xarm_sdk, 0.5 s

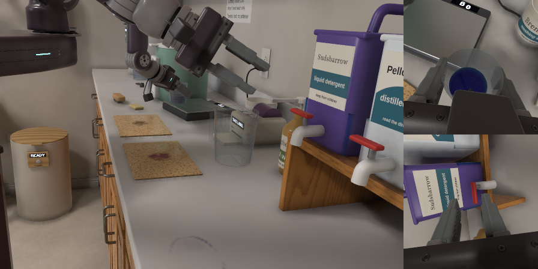R 650 58 286, 78 39 -49, -32 -41 -85, 32. L 192 618 117, 25 79 -55, 95 -30 0, 68. Camera 842 -507 369, -42 86 -30, 89 46 5
right.set_servo_cartesian([649.8, 58.1, 286.2, -119.7, -11.3, -57.1])
right.set_gripper_position(293)
left.set_servo_cartesian([191.7, 618.0, 116.8, -179.8, -56.5, 72.1])
left.set_gripper_position(616)

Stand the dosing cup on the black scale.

right.set_servo_cartesian([649.8, 58.3, 286.2, -119.7, -11.2, -57.2])
left.set_servo_cartesian([151.5, 721.3, 115.5, -179.0, -56.4, 79.3])
left.set_gripper_position(560)
